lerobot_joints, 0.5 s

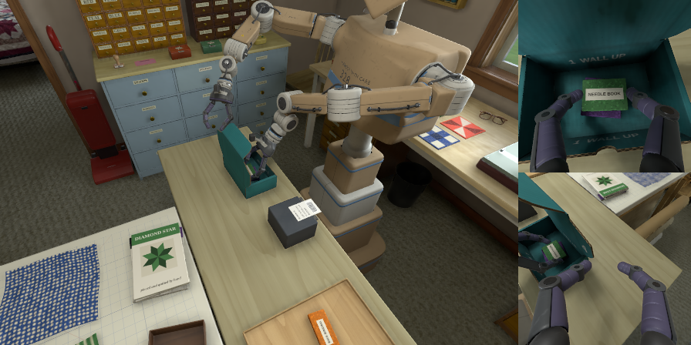R joints 104 37 -124 84 -16 11 -172, 587 -176 145, 48 56 -67, 76 -65 0, 39, tips 0 -28 146, 0 28 147. L joints 89 -16 -114 63 -61 -29 -100, 520 -12 34, 62 -1 -79, -1 -100 0, 65, tips 0 41 146, 0 -41 146. Torso joints 549. Base. Camera 810 714 781, -30 -65 -70, -91 41 0
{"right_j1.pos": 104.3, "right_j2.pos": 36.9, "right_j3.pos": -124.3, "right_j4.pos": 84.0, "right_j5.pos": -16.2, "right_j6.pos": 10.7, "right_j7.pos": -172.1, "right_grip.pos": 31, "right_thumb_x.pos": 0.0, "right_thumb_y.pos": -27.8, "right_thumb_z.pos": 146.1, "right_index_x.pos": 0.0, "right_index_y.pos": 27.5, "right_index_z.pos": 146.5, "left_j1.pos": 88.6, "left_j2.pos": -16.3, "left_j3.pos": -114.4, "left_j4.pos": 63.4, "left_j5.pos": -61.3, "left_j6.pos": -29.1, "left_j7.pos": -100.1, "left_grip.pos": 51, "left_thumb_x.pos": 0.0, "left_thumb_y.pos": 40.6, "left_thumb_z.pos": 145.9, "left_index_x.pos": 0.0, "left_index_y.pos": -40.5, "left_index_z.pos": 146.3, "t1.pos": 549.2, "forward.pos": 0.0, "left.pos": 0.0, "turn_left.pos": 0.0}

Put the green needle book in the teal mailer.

{"right_j1.pos": 104.0, "right_j2.pos": 36.8, "right_j3.pos": -124.3, "right_j4.pos": 83.9, "right_j5.pos": -16.0, "right_j6.pos": 10.6, "right_j7.pos": -172.2, "right_grip.pos": 31, "right_thumb_x.pos": 0.0, "right_thumb_y.pos": -28.5, "right_thumb_z.pos": 146.5, "right_index_x.pos": 0.0, "right_index_y.pos": 27.1, "right_index_z.pos": 146.7, "left_j1.pos": 88.3, "left_j2.pos": -16.2, "left_j3.pos": -114.7, "left_j4.pos": 63.3, "left_j5.pos": -60.7, "left_j6.pos": -29.3, "left_j7.pos": -100.3, "left_grip.pos": 39, "left_thumb_x.pos": 0.0, "left_thumb_y.pos": 34.6, "left_thumb_z.pos": 145.4, "left_index_x.pos": 0.0, "left_index_y.pos": -31.0, "left_index_z.pos": 145.3, "t1.pos": 550.8, "forward.pos": 0.0, "left.pos": 0.0, "turn_left.pos": 0.0}
